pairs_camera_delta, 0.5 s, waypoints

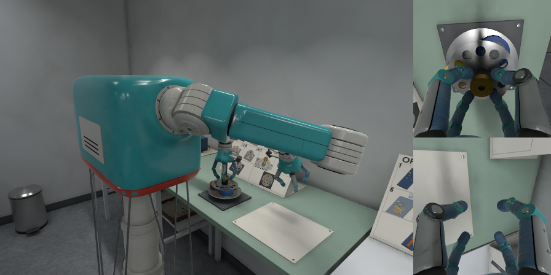R 324 166 918, 32 80 50, 94 -23 -24, 59, tips 0 -36 123, 37 0 123, 0 36 123, -36 0 123. L 78 171 1069, 1 97 25, -17 25 -95, 38, tips 0 26 123, 26 0 123, 0 -26 123, -26 0 123. Base. Camera 532, 0 -97 -26

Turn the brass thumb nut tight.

R: position x=+0 y=+0 z=+0 grip=+1 thumb thumb_x=+0 thumb_y=+0 thumb_z=+0 index index_x=+0 index_y=+0 index_z=+0 middle middle_x=+0 middle_y=+0 middle_z=+0 ring ring_x=+0 ring_y=+0 ring_z=+0 | L: position x=+0 y=+0 z=+0 rotation rx=-0.2 ry=-58.7 rz=-15.1 grip=+1 thumb thumb_x=+0 thumb_y=-1 thumb_z=+0 index index_x=+0 index_y=+0 index_z=+0 middle middle_x=+0 middle_y=+0 middle_z=+0 ring ring_x=+0 ring_y=+0 ring_z=+0 | base forward=+0 left=+0 turn_left=+0.0
